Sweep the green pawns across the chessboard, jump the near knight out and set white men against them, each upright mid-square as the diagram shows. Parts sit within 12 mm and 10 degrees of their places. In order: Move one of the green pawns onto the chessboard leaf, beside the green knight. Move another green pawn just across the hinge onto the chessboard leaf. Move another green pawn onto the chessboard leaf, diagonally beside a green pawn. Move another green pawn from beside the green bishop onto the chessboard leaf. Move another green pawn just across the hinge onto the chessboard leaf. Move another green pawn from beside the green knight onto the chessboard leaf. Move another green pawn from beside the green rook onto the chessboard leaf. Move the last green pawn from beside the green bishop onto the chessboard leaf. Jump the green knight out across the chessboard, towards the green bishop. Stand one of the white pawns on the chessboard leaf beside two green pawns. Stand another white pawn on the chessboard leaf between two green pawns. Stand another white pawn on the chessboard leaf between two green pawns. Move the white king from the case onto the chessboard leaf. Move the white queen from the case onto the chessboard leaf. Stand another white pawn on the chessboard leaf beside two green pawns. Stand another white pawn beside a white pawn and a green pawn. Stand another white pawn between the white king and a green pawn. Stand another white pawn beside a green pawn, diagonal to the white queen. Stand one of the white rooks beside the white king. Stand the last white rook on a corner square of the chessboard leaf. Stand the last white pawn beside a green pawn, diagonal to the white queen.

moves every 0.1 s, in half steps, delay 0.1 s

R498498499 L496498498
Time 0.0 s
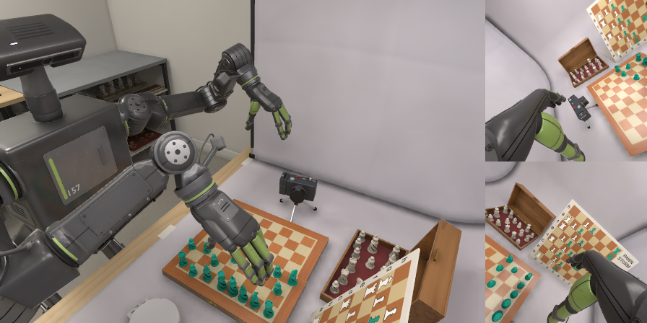C533 R497614344499600500588501452096t515488623i521606624m504606625r487607622l472604602e419590309 L516605453500600500412500548096t515512623i521394624m504394625r487393622l472396602e471605518

hold
Ri501500500r500489501l500498501
Ri502500500m501500500r500458494l502476507
Rm502500500r502437467l506446496
Rm502500500r503451448l507440468
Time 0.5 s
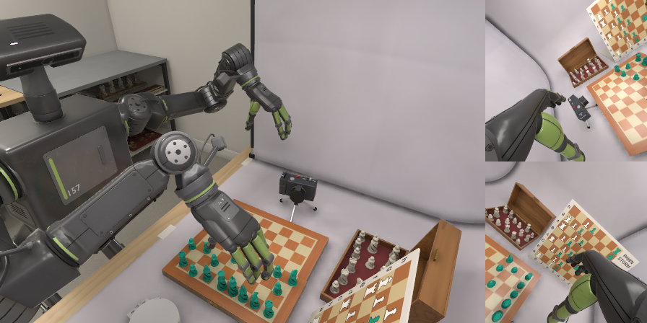C533 R497614344499600500588501452096t515488623i523605624m505606625r487575619l473587608e419590309 L516605453500600501412500548096t515512623i521394624m504394625r487393622l472396602e471605518

Ri501500500r502479458l505464455 L498496499
Rl501490466
Rl500501485
Rt500501500i500499500m500499500r500501495
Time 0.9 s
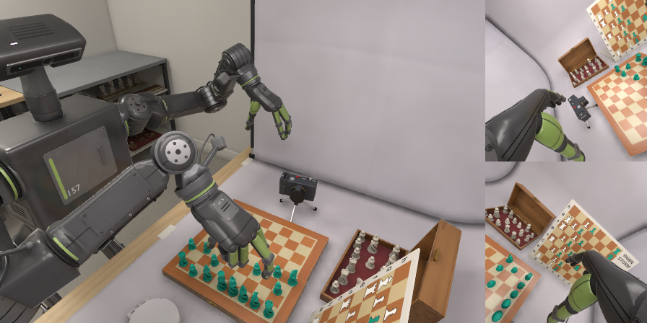C533 R497614344499600500588501452096t515488623i524605624m506606625r490539570l478538564e419590309 L516605453500600501412500548096t515512623i521394624m504394625r487393622l472396602e471605518

Rt500512501i500485501m500488500l501501497
Ri500485501
Rt500514501i500488500m500488500l500500499
Rt500512500i500489500m500488500
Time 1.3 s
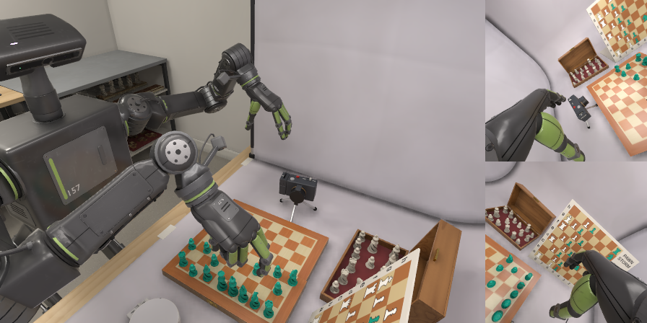C533 R497614344499600500588501452079t515499624i524591625m506595625r490540566l479539560e419590309 L516605453500600500412500548096t515512623i521394624m504394625r487393622l472396602e471605518

Rt500513500i500488500m500488500
Rt500513500i500488500m500488500
Rt500511500i500488500m500488500
Rt500510500i500488500m500488500
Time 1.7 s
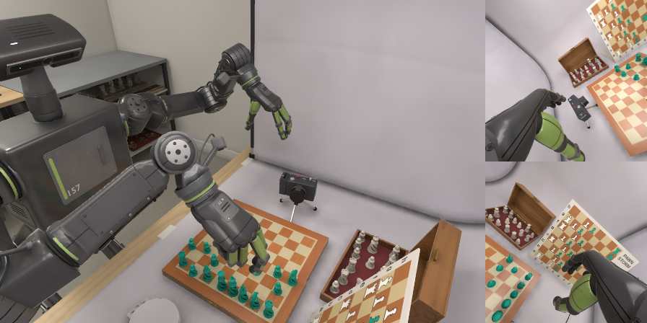C533 R497614344499600500588501452048t515515625i524577625m506580625r490540566l478539560e419590309 L516605453500600500412500548096t515512623i521394624m504394625r487393622l472396602e471605518

Rt500509500i500495500m500489500
Rt500504500i500496500m500495500
Rt500503500m500496500
Rt500502499m500498499
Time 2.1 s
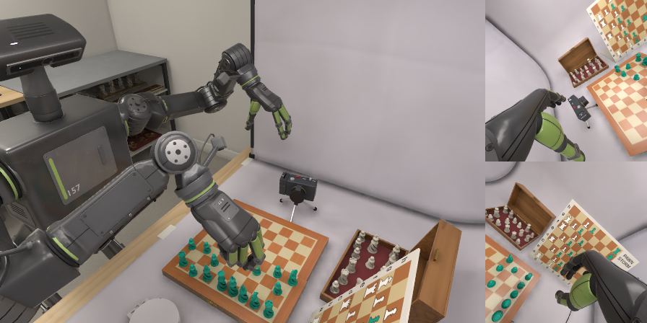C533 R497614344499600500588501452029t515524625i524568626m506568625r490540566l478539560e419590309 L516605453500600500412500548096t515512623i521394624m504394625r487393622l472396602e471605518

Rt501510498i499495499m500494498r500500498l501500498
Rt500503499i500498499m500498499r500500499l501500500
Rt500507499i500496499m500497499r500500498l500500499
Rt499497501i501503500m500503501r500500501l500500501
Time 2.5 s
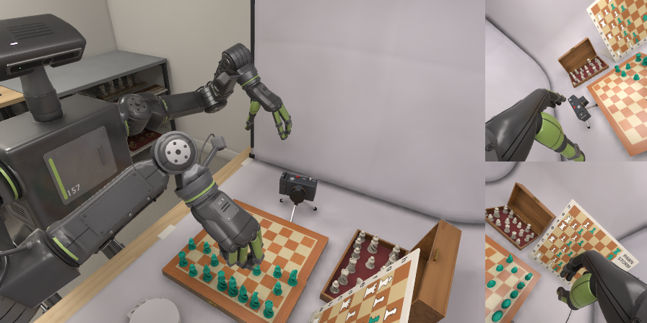C533 R497614344499600500588501452019t516530623i523564625m506564624r490540565l479539559e419590309 L516605453500600500412500548096t515512623i521394624m504394625r487393622l472396602e471605518

Ri500503501
hold
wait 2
R496496500
R494496499
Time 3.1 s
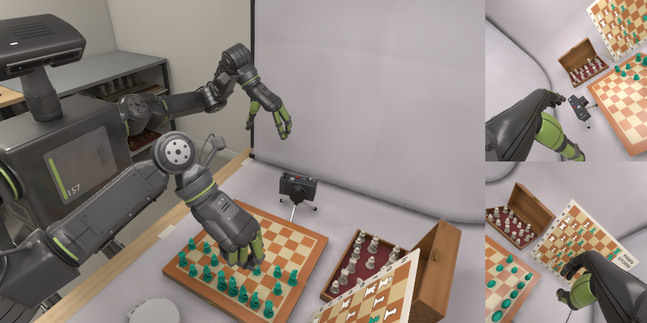C533 R497614344499600500588501452024t515528624i523567626m506567625r490540566l479539559e419590309 L516605453500600500412500548096t515512623i521394624m504394625r487393622l472396602e471605518

hold
R496496498
hold
hold
hold
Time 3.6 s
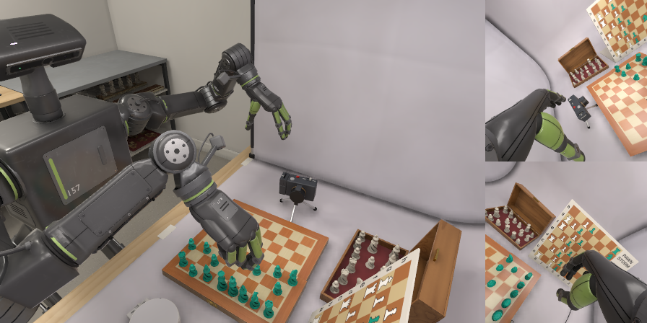C533 R497613344499600500588501452024t515528624i523567626m506567625r490540566l479539559e419589309 L516605453500600500412500548096t515512623i521394624m504394625r487393622l472396602e471605518

L495500502503500499500
L493504505506502501500
L489508508510504503500e494488508
L485514513514506502500e485480517
R496498498 L482522520520508505500e482476520
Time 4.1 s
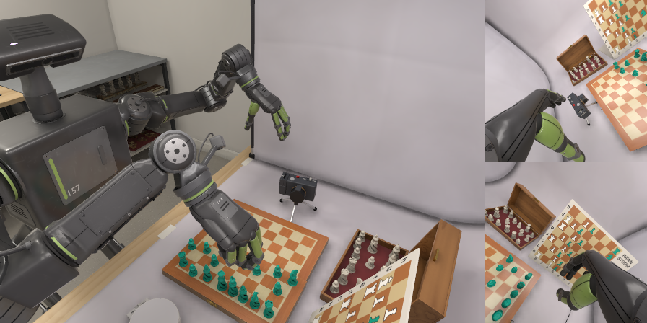C533 R497613344499600500588501452024t515528624i523567626m506567625r490540566l479539559e419589309 L515607454499600505413497549096t515512623i521394624m504394625r487393622l472396602e470604519

L475528528524510509500e478472523
L471534537528512511500e475468524
L465538545529512514500e467466527
L458542555531512519500e461468530
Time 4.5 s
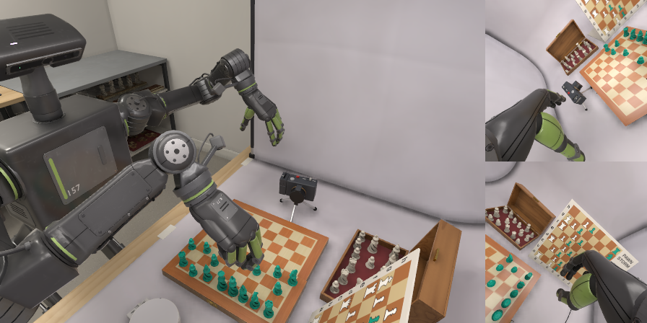C533 R497613344499600500588501452024t515528624i523567626m506567625r490540566l479539559e419589309 L511613461494597522417483554096t515512623i521394624m504394625r487393622l472396602e465598523

L451546565531510524500e454464531
L443550573529510527500e446464534
L433550576526508530500e440468533
L422548580521506534500e434476533
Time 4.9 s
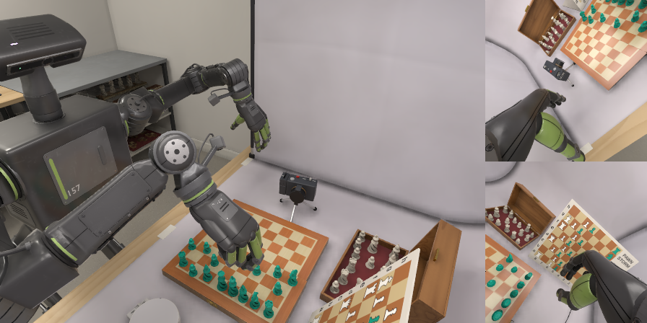C533 R497613344499600500588501452024t515528624i523567626m506567625r490540566l479539559e419590309 L500623476481588544427458553096t515512623i521394624m504394625r487393622l472396602e455590530

L413548580515504538500e429478528
L402550575511504541500e425486526
L395546567504502542500e423488521
L388542558497498543500e417494520
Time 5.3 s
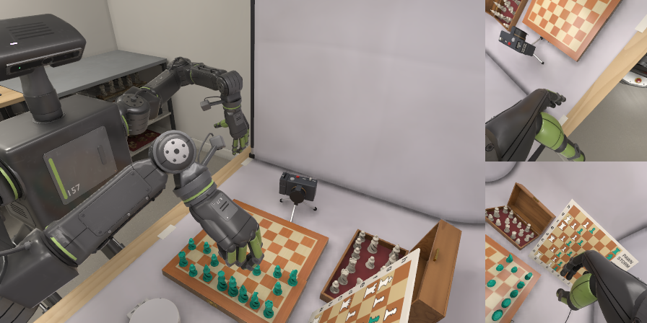C533 R497613344499600500588501452024t515528624i523567626m506567625r490540566l479539559e419589309 L481634493461574555444433550096t515512623i521394624m504394625r487393622l472396602e440586536

L384540544491498542500e417500516
L383538531486496540500e417504511
L386534516480494537500e420508506
L392528504477494535500e428512501
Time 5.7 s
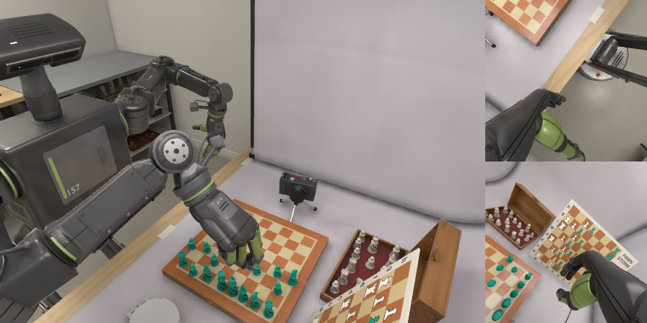C533 R497613344499600500588501452024t515528624i523567626m506567625r490540566l479539559e419589309 L456643503439561550467422554096t515512623i521394624m504394625r487393622l472396602e422585540

L401522493474494532500e431514500
L412518485474494527500e439516498
L422514478474494521500e445514494
L433510477476494517500e450514494
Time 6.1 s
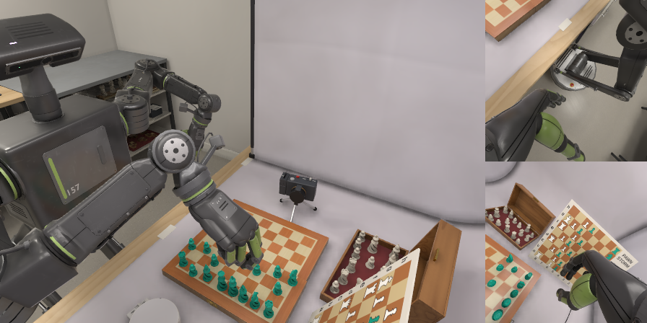C533 R497613344499600500588501452024t515528624i523567626m506567625r490540566l479539559e419589309 L434648502423553536482428567096t515512623i521394624m504394625r487393622l472396602e407588540

L446506479480496515500e459518494
L460504481483496512500e471512495
L474502485488496507500e480510495
L485500490494498504500
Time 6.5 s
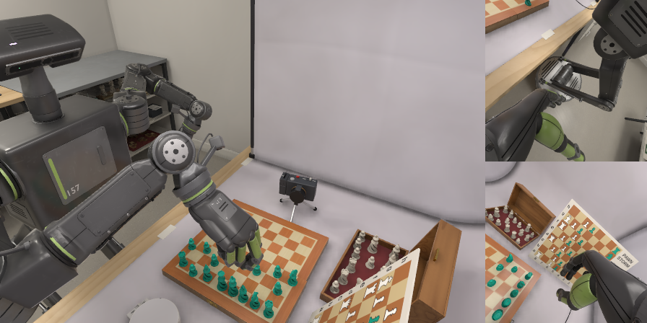C533 R497613344499600500588501452024t515528624i523567626m506567625r490540566l479539559e419590309 L421650497417549526488438577096t515512623i521394624m504394625r487393622l472396602e398592538

hold
L499496497500500500500
hold
hold
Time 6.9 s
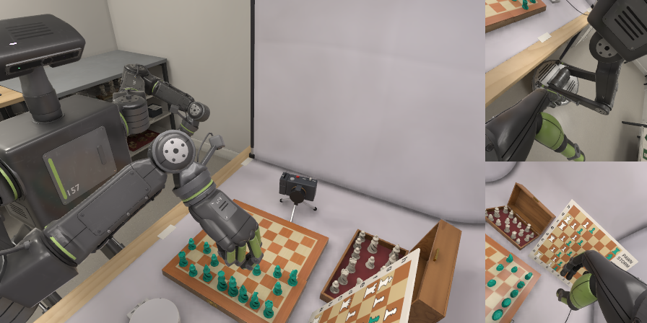C533 R497613344499600500588501452024t515528624i523567626m506567625r490540566l479539559e419589309 L420650496416548524488440579096t515512623i521394624m504394625r487393622l472396602e397592538

hold
hold
hold
L499498497
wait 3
R500500500
R500500509505498498500
R502500523511498496500e500498500
R504502542518496495500e503490504
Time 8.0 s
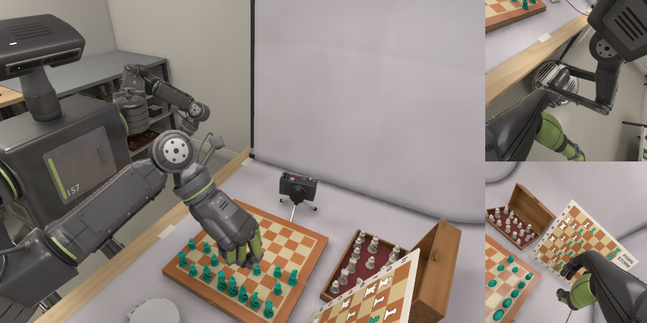C533 R497613345500600502588501452024t515528624i523567626m506567625r490540566l479539559e419590309 L420650496416548524488440579096t515512623i521394624m504394625r487393622l472396602e397592538

R504502562527494495500e501486503
R500502580536494495500e501488503
R496496596546496497500e505488507
R490494608553496501500e504486506
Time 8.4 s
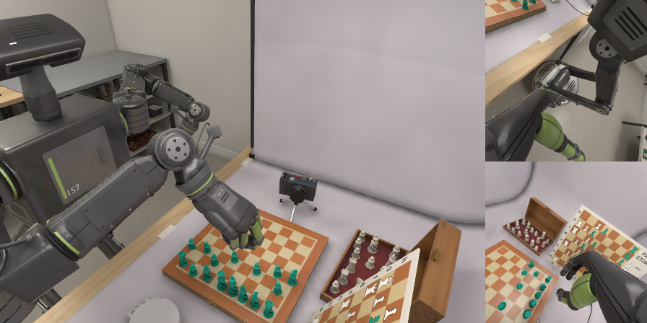C533 R498614359503598520589507456024t515528624i523567626m506567625r490540566l479539559e419587310 L420650496416548524488440579096t515512623i521394624m504394625r487393622l472396602e397592538

R482488622562498505500e504486506
R471482630570502511500e502482505
R462472635577506519500e503476508
R455462631581510530500e503478508
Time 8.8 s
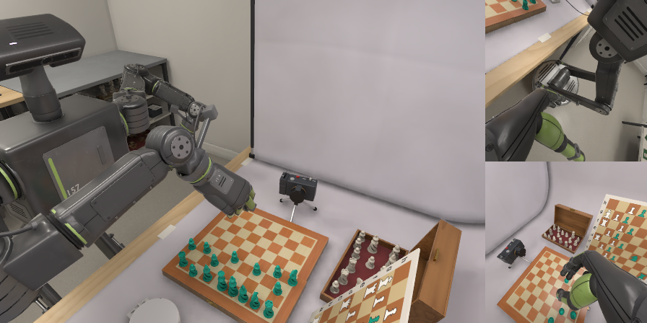C533 R494611386499580560589528464024t515527624i523567626m506567625r490540566l479539559e420584311 L420650496416548524488440579096t515512623i521394624m504394625r487393622l472396602e397592538

R454452624587516541500e503480508
R456442612589520549500e504478511
R461436596590526558500e502476510
R472436577587530568500e503474512
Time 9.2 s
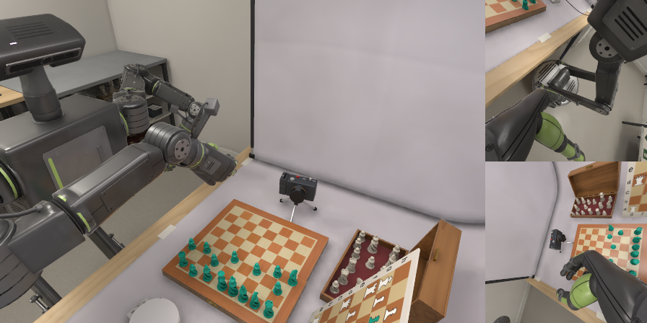C533 R484599415494529596572568484024t515527624i523567626m506567625r490540566l479539559e421579313 L420650496416548524488440579096t515512623i521394624m504394625r487393622l472396602e397592538

R488438558584534575500e503476512
R504444537581538581500e503478512
R517458519579542584500e503480512
R530474501573544584500
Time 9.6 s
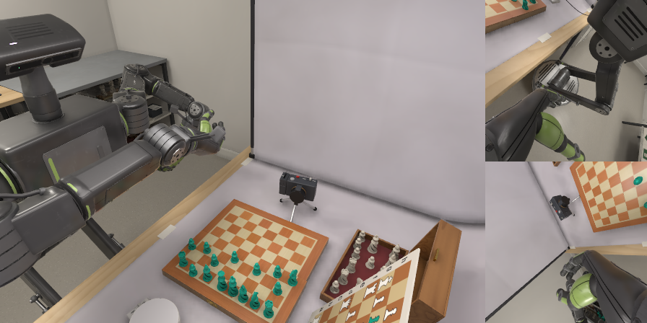C533 R482584428521471593526594524024t515527624i523567626m506567625r490540566l479539559e421573316 L420650496416548524488440579096t515512623i521394624m504394625r487393622l472396602e397592538

R538492485570546582500
R543506470564548579500
R544520459560548573500
R540532453555548566500
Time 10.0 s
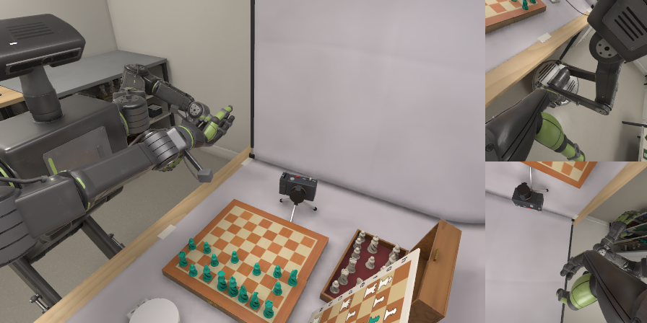C533 R492581425571459557489574567024t515527624i523567626m506567625r490540566l479539559e421568318 L420650496416548524488440579096t515512623i521394624m504394625r487393622l472396602e397592538

R536542448549548561500
R528544447541546553500e498478513
R519542447535544543500e498478513
R513538451530540534500e499484511
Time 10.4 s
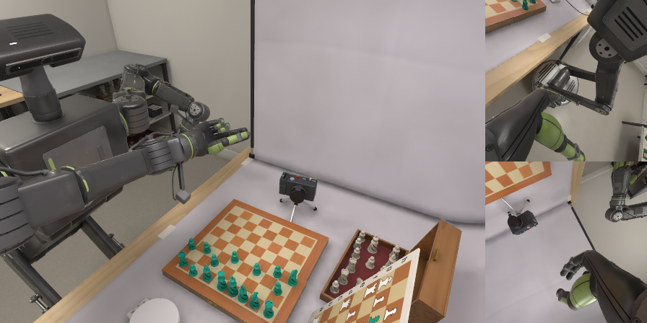C533 R501591413598485515492539592024t515527624i523567626m506567625r490540566l479539559e421565320 L420650496416548524488440579096t515512623i521394624m504394625r487393622l472396602e397592538

R507536457524532529500e500488509
R504528464516526521500e499490506
R501518474511518514500e501492507
R500510487507510508500e502496505
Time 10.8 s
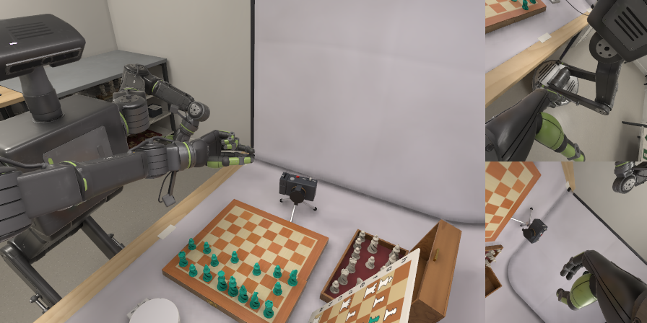C533 R503599403599506489509522597024t515527624i523567626m506567625r490540566l479539559e421562321 L420650496416548524488440579096t515512623i521394624m504394625r487393622l472396602e397592538

R501502494
hold
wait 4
R502498496
hold
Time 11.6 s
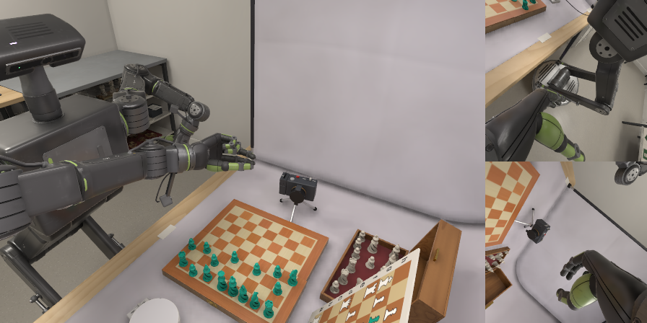C533 R503601401598510485513519597024t515527624i523567626m506567625r490540566l479539559e421562321 L420650496416548524488440579096t515512623i521394624m504394625r487393622l472396602e397592538

hold
R501500498
B500503501
B500510504
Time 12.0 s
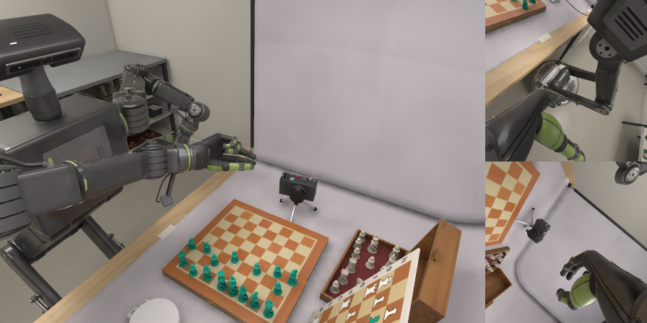C533 R503601401598510485513519597024t515527624i523567626m506567625r490540566l479539559e421562321 L420650496416548524488440579096t515512623i521394624m504394625r487393622l472396602e397592538

B500520507
B500531511
B500540514
B500547516
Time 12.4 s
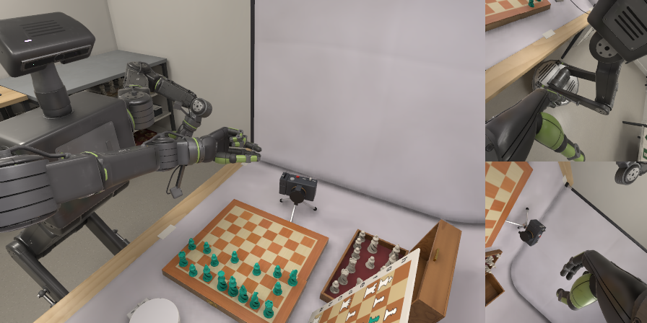C533 R508601412599510488510519598024t515527624i523567626m506567625r490540566l479539559e426562329 L422650505415548522486440578096t515512623i521394624m504394625r487393622l472396602e398592545

B500553518
L500498500 B499556519
B499557520
B499556520
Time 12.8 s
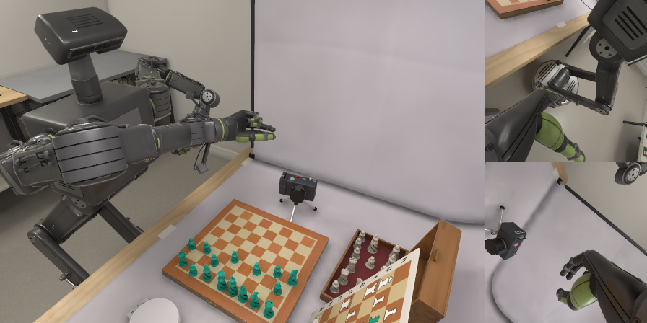C533 R520601440599510493505519598024t515527624i523567626m506567625r490540566l479539559e441562351 L428650528414548517482440578096t515512623i521394624m504394625r487393622l472396602e402592565

B499553519
B500548517
B500543515
B500535512
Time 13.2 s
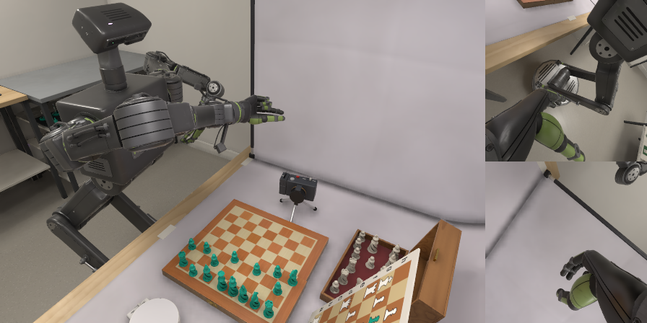C533 R528601467599510498500519598024t515527624i523567626m506567625r490540566l479539559e456562374 L433650550413548512477440577096t515512623i521394624m504394625r487393622l472396602e404592586

B500525509
B500515505
hold
hold
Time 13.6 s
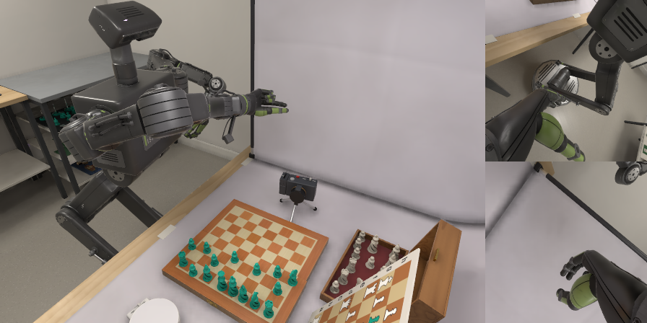C533 R532601479599510501497519598024t515527624i523567626m506567625r490540566l479539559e462562386 L434650560413548510476440576096t515512623i521394624m504394625r487393622l472396602e405592597

hold
hold
hold
hold
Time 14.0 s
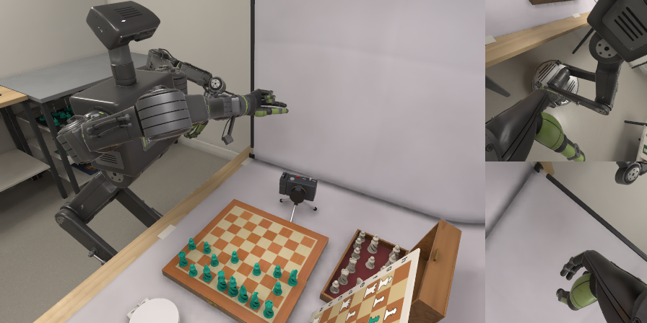C533 R532601478599510501498519598024t515527624i523567626m506567625r490540566l479539559e462562387 L434650559413548510476440576096t515512623i521394624m504394625r487393622l472396602e405592597

hold
hold
hold
R503498493504502502500
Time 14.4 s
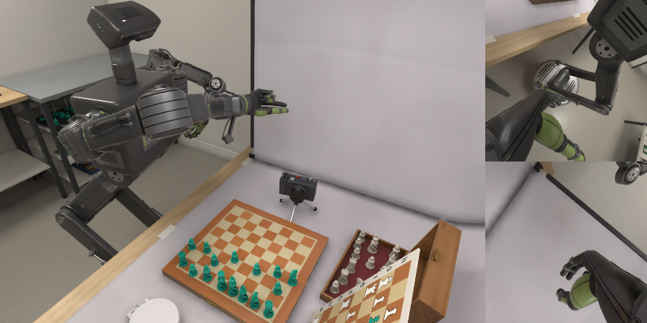C533 R532601479599510501497519598024t515527624i523567626m506567625r490540566l479539559e462562387 L434650559413548510476440576096t515512623i521394624m504394625r487393622l472396602e405592597

R519492474514512507500
R538484438531530515500
R557484394550548526500e490544451
R568494348566562534500e483564434
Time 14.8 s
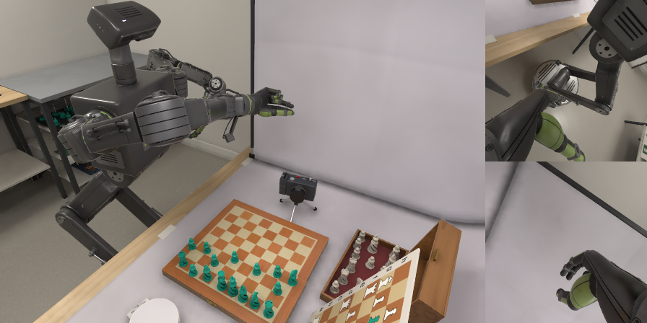C533 R537599470597519488512504599024t515527624i523567626m506567625r490540566l479539559e462565384 L434650559413548510476440576096t515512623i521394624m504394625r487393622l472396602e405592597

R567514304579576540500e472578424
R551538272587588546500e460586421
R523568252591596550500e447590421
R487592248589600549500e433584426
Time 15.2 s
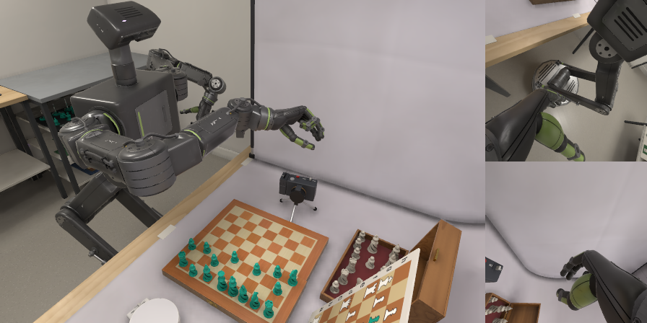C533 R548606426567563462569465564024t515527624i523567626m506567625r490540566l479539559e456580368 L434650559413548510476440576096t515512623i521394624m504394625r487393622l472396602e405592597

R453606260584598547500e425578433
R428604288575592542500e422566445
R416592327562582536500e429554459
R417574367548568530500e435542469
